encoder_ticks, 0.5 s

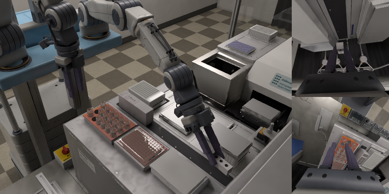R joints -14 10 123 0 47 -6, 599 -107 1169, 0 0 -100, -34 94 0, 31. L joints -11 68 47 -10 21 13, 1038 52 1098, 71 -8 -70, 11 99 0, 20. Torso joints 868. Camera 1256 -410 1672, -58 54 -61, 68 73 0
1891,2159,3453,2048,2578,1979,31,1922,2822,2577,1933,2282,2197,20,868

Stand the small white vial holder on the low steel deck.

1890,2158,3453,2047,2578,1979,31,1990,2562,3064,2073,2055,2025,12,868
